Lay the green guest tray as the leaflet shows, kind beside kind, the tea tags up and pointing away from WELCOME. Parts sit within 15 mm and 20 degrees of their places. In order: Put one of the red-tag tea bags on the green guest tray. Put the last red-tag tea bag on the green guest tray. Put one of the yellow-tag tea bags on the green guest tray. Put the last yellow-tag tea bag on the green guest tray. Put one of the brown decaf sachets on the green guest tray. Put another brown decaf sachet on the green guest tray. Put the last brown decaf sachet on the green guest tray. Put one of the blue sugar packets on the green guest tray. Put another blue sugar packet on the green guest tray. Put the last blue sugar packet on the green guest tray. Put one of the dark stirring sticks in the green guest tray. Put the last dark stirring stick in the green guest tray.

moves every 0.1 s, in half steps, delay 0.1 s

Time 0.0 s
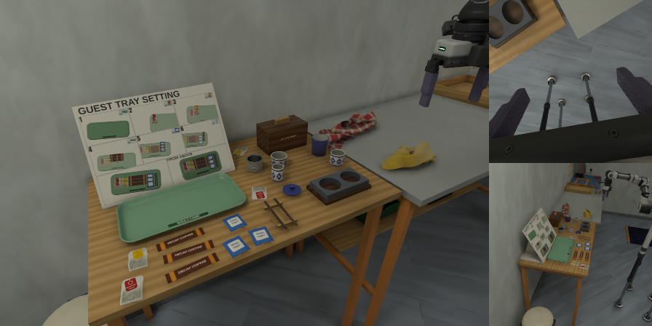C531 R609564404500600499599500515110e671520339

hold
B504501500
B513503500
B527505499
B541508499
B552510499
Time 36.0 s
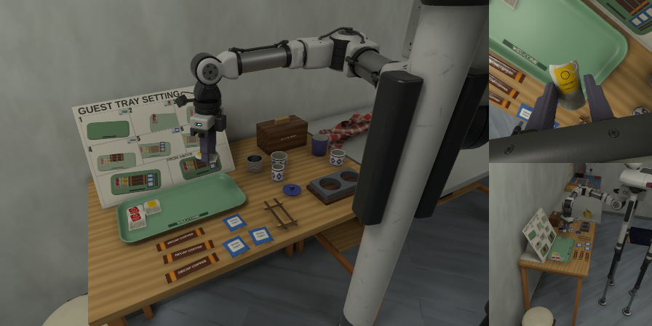C531 R467601415491600497535506594033e560541444

R378566441498578506500e379522461
R380590449500572507500e380542452
R395598462501558506500e394554449
R416592474501544503500
R447576488501526503500
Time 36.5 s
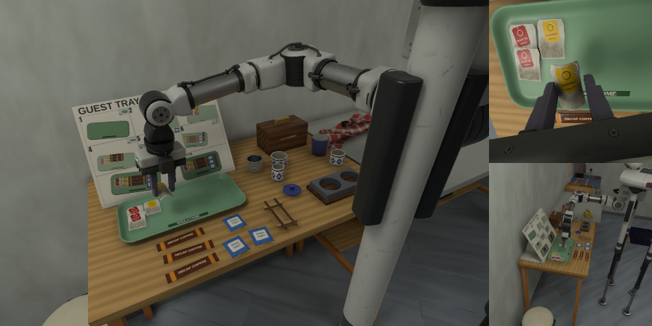C531 R438618400487599503584509554033e529548434

R475560497501512503500e480532484
R493540503e492516494
R497524501e497508498
R501512503
R499502502
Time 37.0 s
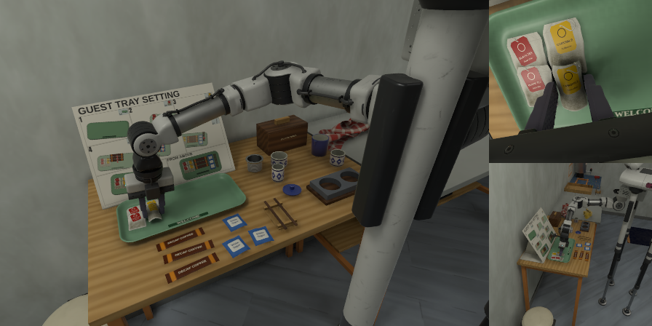C531 R431632398487599505589510544033e521556429

hold
hold
R502500501500500500515
hold
hold
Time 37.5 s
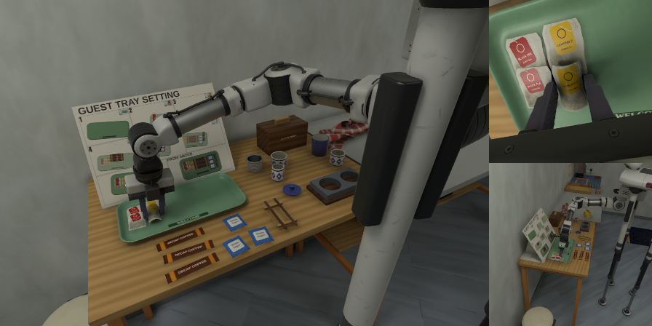C531 R431633398486599505589510544033e522556429

hold
hold
hold
R501498498500498500500
R509482487500486500500
R522466471499468497500
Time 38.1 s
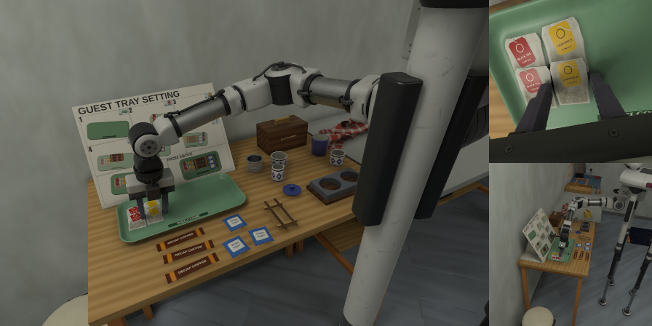C531 R431632398486599505589510544048e522556429

R542462442499438494500e515476510
R562470416501410491490e512478511
R576482399502394489500e505480506
R582498394503388488500e497490501
R582496391504386491500e486490493
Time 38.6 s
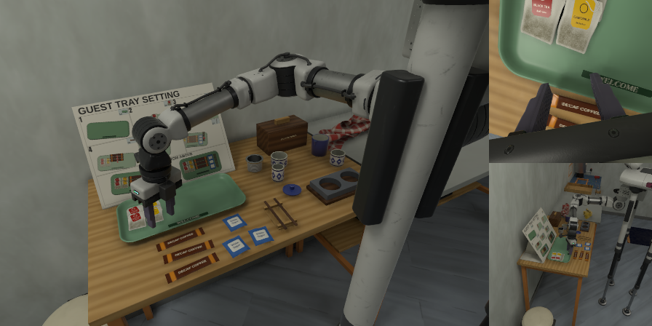C531 R443625382491600498549506587043e525551431

R582502391506388492500e477494484
R572514406507402493500e472498481
R558528426506420495500e469502479
R536540454505448496500
R516546477501474498500
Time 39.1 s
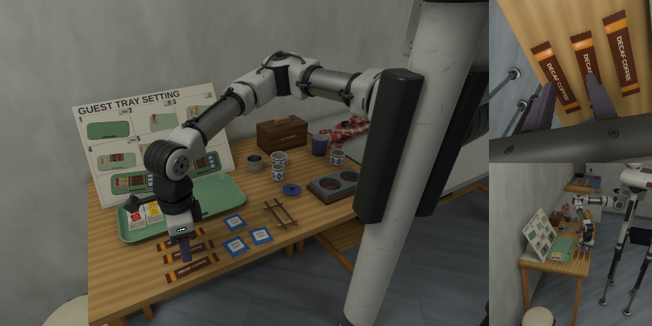C531 R462628358499600499462500593038e519550427

R505538493
R501526498
R500512500500500500500
hold
hold
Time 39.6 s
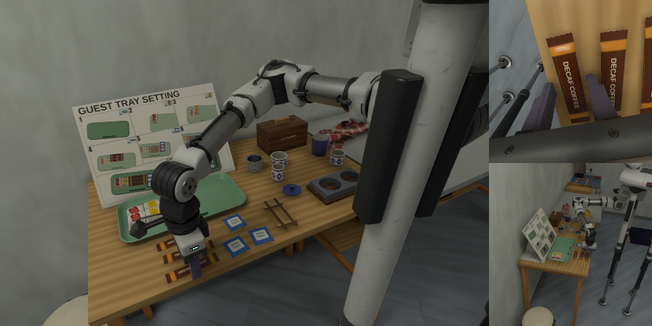C531 R464635355500600500451500587038e518554426

R502504501500500500488
hold
hold
R500504500
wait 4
R499504502500502500496
